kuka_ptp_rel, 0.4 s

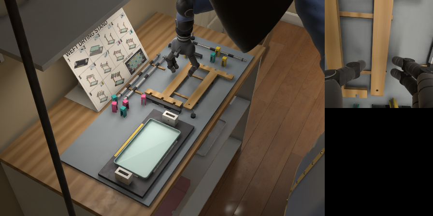R joints 118 53 -128 97 -74 14 136, 771 -484 62, 0 0 -100, 99 -10 0, 56, tips 0 -40 176, 15 38 178, -15 38 178. Torso joints 629. Base. Camera 248 908 1318, 29 -64 -71, -91 -41 0

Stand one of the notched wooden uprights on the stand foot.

PTP_REL {A1 -2.42, A2 0.36, A3 0.35, A4 -0.18, A5 1.92, A6 -1.60, A7 0.65}
GRIP(56.5)
